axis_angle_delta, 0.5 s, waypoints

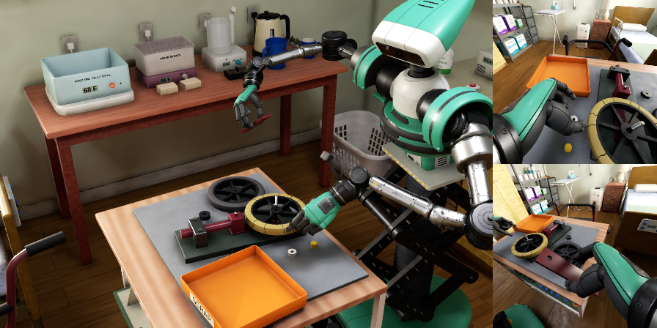R 468 -312 194, -19 62 -77, 95 30 1, 30, tips 16 23 124, 24 69 125, 6 69 125, -10 43 56, -22 42 51. L 517 168 114, 37 -50 -78, -82 -58 -1, 32, tips 15 -14 124, 15 -79 125, 6 -43 74, -10 -40 66, -21 -39 60. Base. Camera 1032 1345 1053, -26 -82 -50, -95 32 -2

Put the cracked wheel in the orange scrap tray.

right position: 0.0 0.0 0.1; gripper: 1.6; thumb: 0.3 2.4 -0.7; index: -0.2 -1.3 -0.3; middle: 0.0 -1.1 -0.4; ring: 0.0 0.0 0.0; little: 0.1 -0.1 0.1
left position: 0.4 -8.0 2.8; rotation: 0.24 0.10 -0.96 32.3; gripper: 3.3; thumb: 0.0 0.0 0.0; index: 0.0 0.0 0.0; middle: 0.0 0.0 0.0; ring: 0.0 0.0 0.0; little: 0.0 0.0 0.0
base: 0.0 0.0 0.0
